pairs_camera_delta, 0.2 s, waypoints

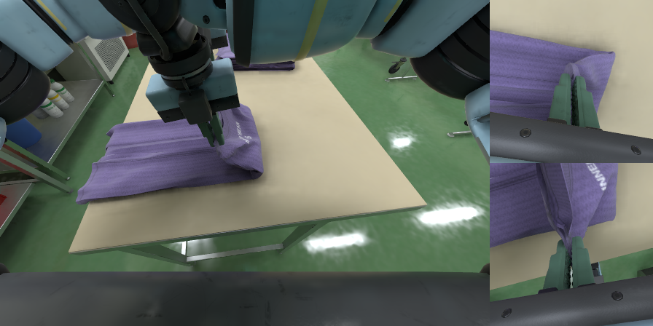R -54 -46 311, 14 55 82, 98 -20 -3, 5. L -83 -221 433, 13 52 84, 98 -18 -4, 4. Base. Head 0 55. Camera 1170, 0 -57 -82

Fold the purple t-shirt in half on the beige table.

R: position x=+0 y=+0 z=+0 grip=-5 | L: position x=+0 y=+0 z=+0 grip=+2 | base forward=-4 left=+34 turn_left=+0.0
